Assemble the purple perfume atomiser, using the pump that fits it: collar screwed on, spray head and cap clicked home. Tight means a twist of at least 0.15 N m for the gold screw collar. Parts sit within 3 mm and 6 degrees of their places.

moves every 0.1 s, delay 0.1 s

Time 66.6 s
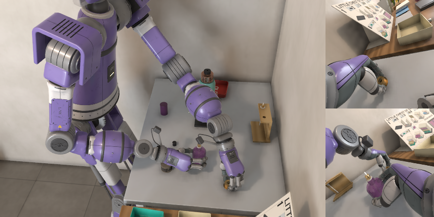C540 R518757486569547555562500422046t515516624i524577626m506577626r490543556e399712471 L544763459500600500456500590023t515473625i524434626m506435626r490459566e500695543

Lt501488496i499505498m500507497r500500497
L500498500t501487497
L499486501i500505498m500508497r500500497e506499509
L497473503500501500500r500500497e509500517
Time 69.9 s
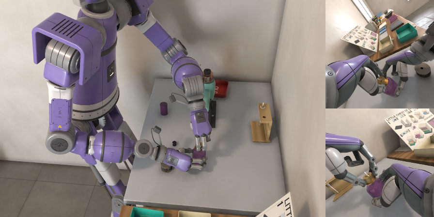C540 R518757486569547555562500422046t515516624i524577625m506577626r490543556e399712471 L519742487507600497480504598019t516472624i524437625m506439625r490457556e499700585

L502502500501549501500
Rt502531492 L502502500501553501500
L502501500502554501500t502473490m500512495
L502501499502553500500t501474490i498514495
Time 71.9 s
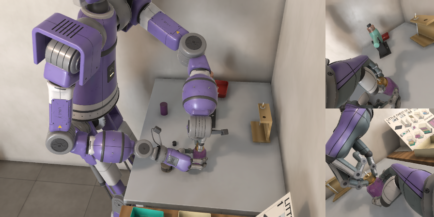C540 R518757485569547555562500421045t515517625i524577625m506577626r490543556e399712471 L519743487501600501508501400019t514472624i524438625m506439624r490457556e514665526

L500501499t501490498i499504499m500504499
L500501498499500500500t501500500i499500500m499500500
L499501498499499500500t500501500i500499500m500499500
Lt500501500i500498500m500498500
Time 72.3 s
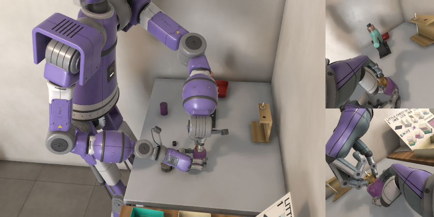C540 R518757485569547555562500421045t515517624i524577625m506577626r490543556e399712471 L519742486501600500509500400021t514474625i524437626m506438624r490457556e514664526

L499501499500490500500t500502500i500498500m500498500e496509502
L500501499500476500500t500503500i500497500m500497501
L500501499499462500500t501504500i499493500m500493501r500502504
L499501499499450500500i500495500m500492501r500501505
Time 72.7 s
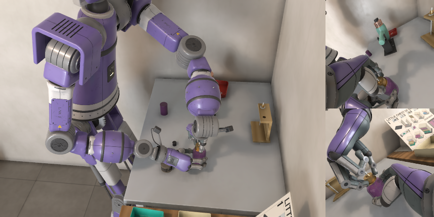C540 R518757485569547555562500422045t515517624i524577625m506577626r490543556e399712471 L519742486501600500533500406027t514476625i524434626m506435624r490457556e513667526

L499502500499445500500t501501500m500492501r500501505
L501501500500444500500m500498500r500501506e515507529
L501500500500443500500r500501505
L500499500499443500500m500502500r500501504
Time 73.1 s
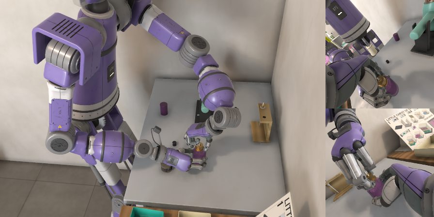C540 R518757486569547555562500422045t515517625i524577625m506577626r490543556e399712471 L519743486501600501592499462034t515478625i524429626m506428625r490459563e516671534

L500500501499444500500
L501500501499444500500
L500499500499443500500
L500499500499442500500
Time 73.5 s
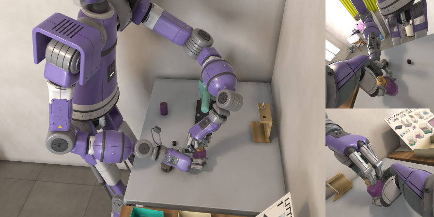C540 R518757486569547555562500422045t515517625i524577625m506577626r490543556e399712471 L519743486501600501594498535033t515478625i524429626m506429625r490460566e521677558

L499499500498445500500
L499499499498448500500e485517540
L499500499498451500500e478523530
L499500500499450500500
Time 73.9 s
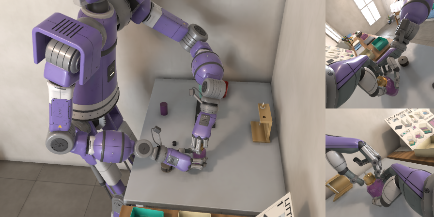C540 R518757486569547555562500422045t515517625i524577625m506577626r490543556e399712471 L519743486501600501537498593033t515478625i524429626m506429625r490460566e518683579

L499499500499451500500
L499500499499447499500
L500500498500444498500
L500499498500443498500
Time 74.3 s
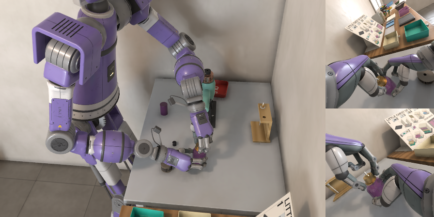C540 R518757486569547555562500422045t515517625i524577625m506577626r490543556e399712471 L519743487499600501452499588033t515478625i524429626m506429625r490460566e506695584

L500499499499442499500
L500499500500442499500
L500499500501443499500e465514449
L499499499501453499500
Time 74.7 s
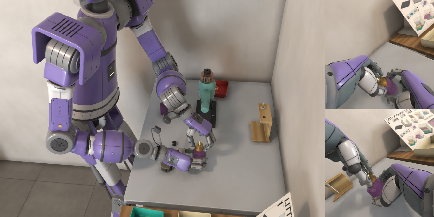C540 R518757486569547555562500422045t515517625i524577625m506577626r490543556e399712471 L520743487499600499402499520033t515478625i524429626m506429625r490460566e488708569

L499499499501464499500
L499499500501480499500
L499499499501493499500
hold
